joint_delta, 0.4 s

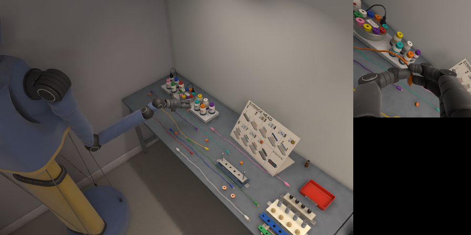R joints 7 -7 58 117 -10 -59 41, 564 -773 211, 59 -59 -55, -26 -79 56, 0, tips 0 -15 160, 15 0 159, -15 11 160. Torso joints 926. Base. Camera -709 -1126 1402, 67 24 -70, 23 -97 -10

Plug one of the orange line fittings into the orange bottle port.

R520482526438467731658501t500519487i500489492m500483491 B500500500
